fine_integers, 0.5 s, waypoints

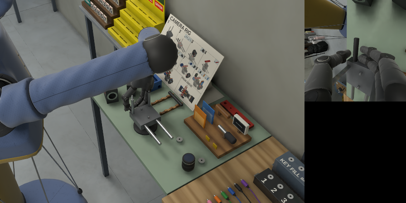R 554 50 75, -45 -18 -88, 82 32 -48, 23, tips 0 -24 176, 15 23 178, -15 20 177. Base. Camera 406 -1204 1342, 14 70 -70, 98 -20 -1
55439,4988,7525,-15772,-23128,6010,2269,0,-2363,17647,1517,2263,17842,-1517,2050,17716,0,0,0

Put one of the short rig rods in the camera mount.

56700,5673,9909,-15872,-23041,6016,2614,0,-2376,17644,1517,2304,17838,-1517,2707,17810,8,-3,-2
